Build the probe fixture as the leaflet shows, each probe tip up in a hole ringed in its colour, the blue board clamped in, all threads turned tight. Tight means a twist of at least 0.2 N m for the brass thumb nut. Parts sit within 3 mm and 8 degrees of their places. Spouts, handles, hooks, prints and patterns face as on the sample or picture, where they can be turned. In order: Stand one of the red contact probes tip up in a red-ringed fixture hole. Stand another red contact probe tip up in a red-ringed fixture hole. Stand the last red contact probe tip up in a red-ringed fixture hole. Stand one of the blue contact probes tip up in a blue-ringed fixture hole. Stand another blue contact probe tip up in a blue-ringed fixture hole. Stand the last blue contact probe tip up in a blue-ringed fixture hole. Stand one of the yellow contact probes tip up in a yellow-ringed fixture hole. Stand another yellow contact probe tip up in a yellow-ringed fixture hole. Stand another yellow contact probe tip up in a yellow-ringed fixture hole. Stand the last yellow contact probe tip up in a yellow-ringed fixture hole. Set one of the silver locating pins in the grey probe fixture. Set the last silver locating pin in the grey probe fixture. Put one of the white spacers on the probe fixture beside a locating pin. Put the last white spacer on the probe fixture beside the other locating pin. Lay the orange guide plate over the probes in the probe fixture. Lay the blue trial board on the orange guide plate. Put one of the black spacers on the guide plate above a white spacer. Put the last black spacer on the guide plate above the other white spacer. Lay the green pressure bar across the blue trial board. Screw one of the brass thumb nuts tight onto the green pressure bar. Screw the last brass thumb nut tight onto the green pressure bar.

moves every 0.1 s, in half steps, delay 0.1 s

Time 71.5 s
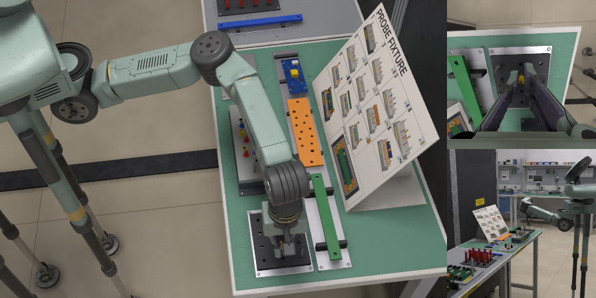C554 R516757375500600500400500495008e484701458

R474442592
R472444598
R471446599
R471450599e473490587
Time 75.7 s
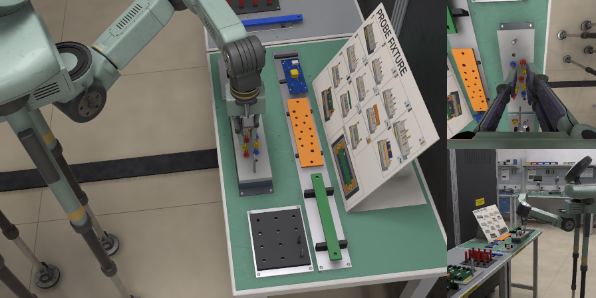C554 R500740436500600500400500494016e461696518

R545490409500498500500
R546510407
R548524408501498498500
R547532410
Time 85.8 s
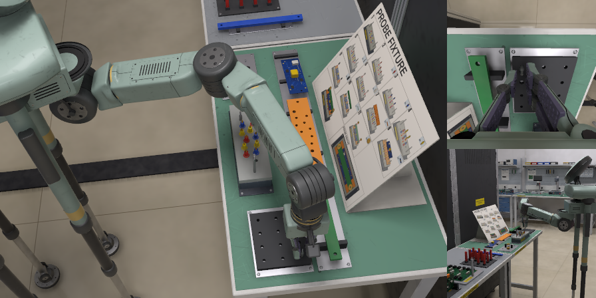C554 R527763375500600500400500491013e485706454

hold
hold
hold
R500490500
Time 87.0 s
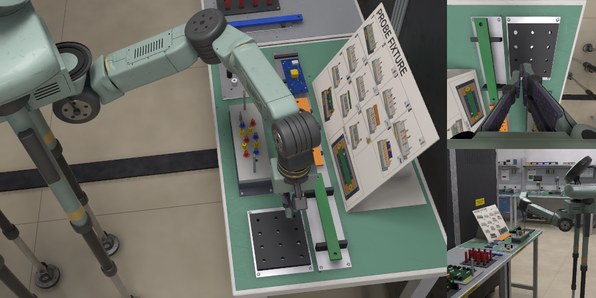C554 R521742392501600500400501491002e482695470

R465440588
R464442591
R463450593
R463468598
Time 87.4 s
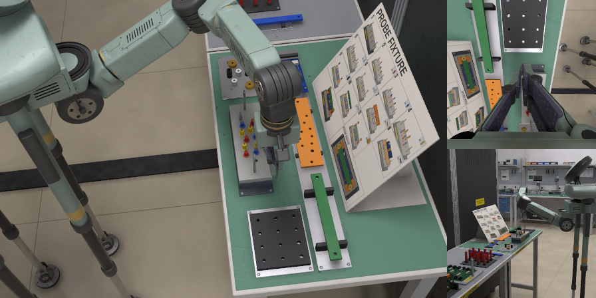C554 R513729411501600500400501491002e475688487

R462490599
R467530589
R473568572
R482594545
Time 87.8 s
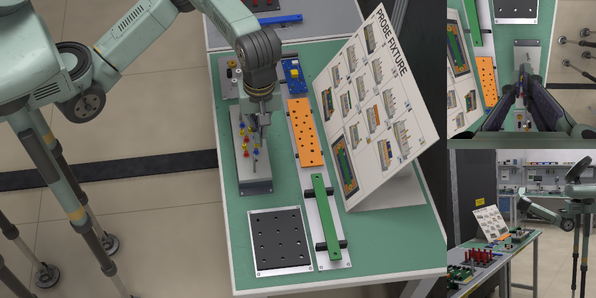C554 R506731430501600500400501491002e466688506

R490598524
R497576510
R498552504
R499524502
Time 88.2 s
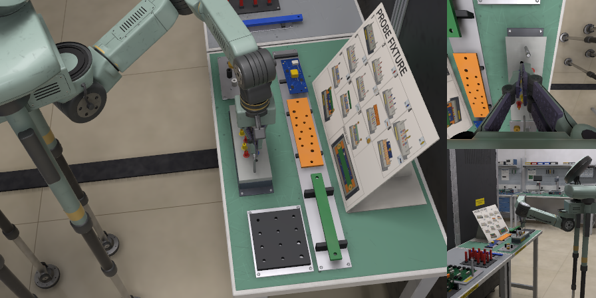C554 R504749435500600501400500491002e464697515

hold
hold
hold
R500506500
R500514500
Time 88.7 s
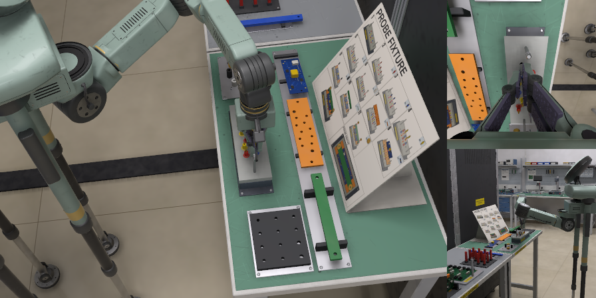C554 R504751435500600500400500491002e464698515

R500516500
R500516500
R500518500
R500522500
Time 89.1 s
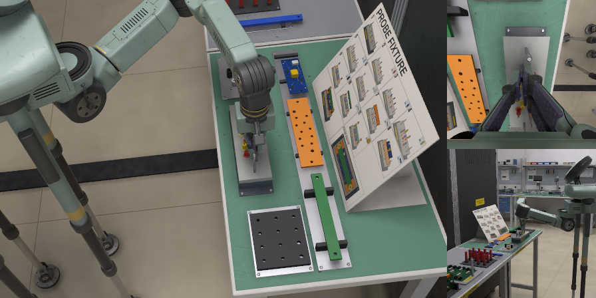C554 R504754435500600500400500491002e464699516

R500524500
R500524500
R500520500
hold
hold
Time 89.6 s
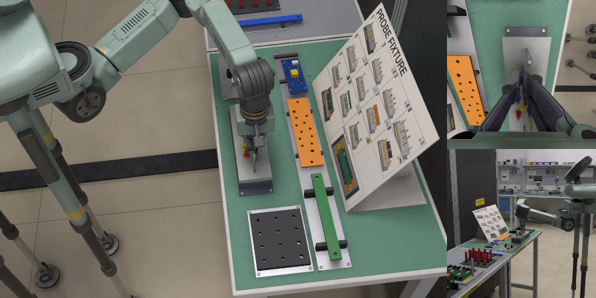C554 R504755435501600500400501491002e464700516

R500510500
R500504500501500503510
R500502500499500502503
R500500500500500500500
R499486502
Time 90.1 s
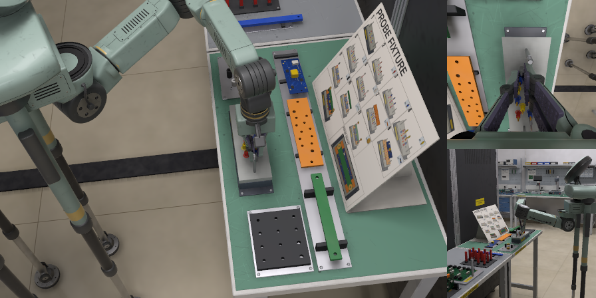C554 R504755435500600500400500491008e464701516

R500468504
R497446519
R492434538500500500520e474484521
R488442565e459490538
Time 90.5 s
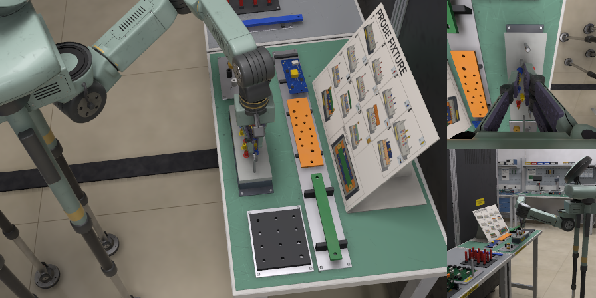C554 R504747438500600500400500491008e463698517

R484460586
R483474597
R482484600
R482490603
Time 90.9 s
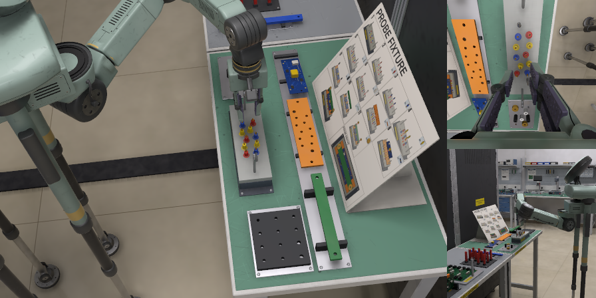C554 R501739456500600500400500491028e452697527

R482494605
R482500605e422504544
R482506600e418490535
R481512598
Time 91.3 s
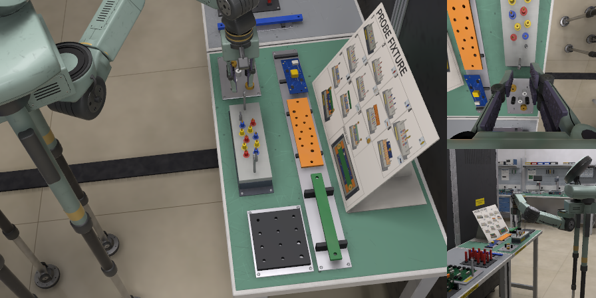C554 R497738479500600499400500491028e436700538

R482522596e431518531
R484540590e431506522
R486556582e437508518
R489570564
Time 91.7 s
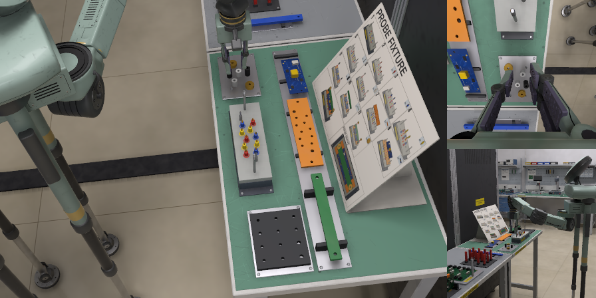C554 R493744499500600500400500491028e419701545

R494576539
R496566521
R499542506
R500518500
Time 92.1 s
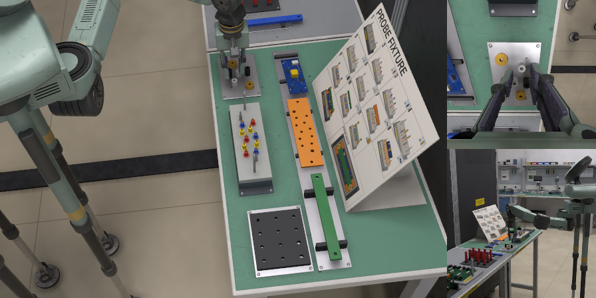C554 R492759507500600500400500491028e412708548

R500506500
hold
hold
R500510500
R500522500
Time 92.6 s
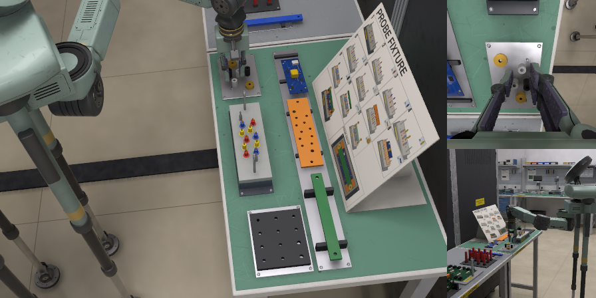C554 R492760507500600500400500491028e412709549

R500528500
R500528500
R499520497
R500510500500500500472
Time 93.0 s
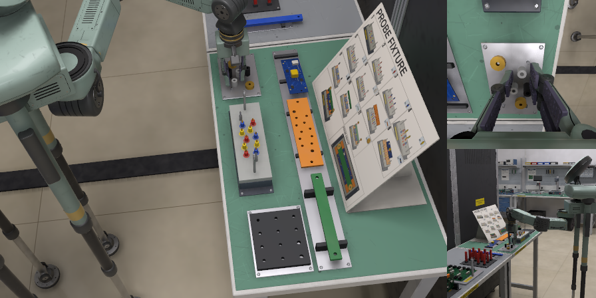C554 R492766507500600500400500491028e412712549

R500504500
R500504500
hold
hold
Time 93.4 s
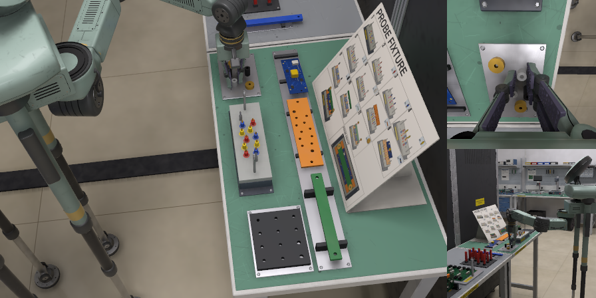C554 R492767507500600500400500491014e412713549

R500488500
R501472498
R501450494
R504430484
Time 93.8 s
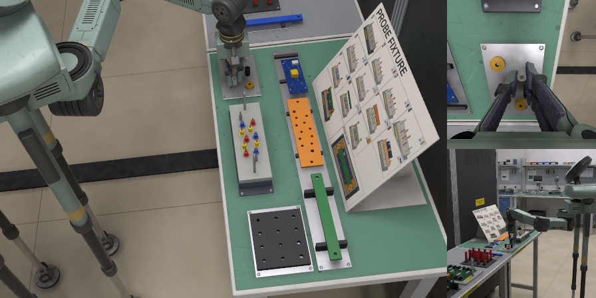C554 R492765506500600500400500491013e412711549

R509418464
R512418444
R517432426
R521442412
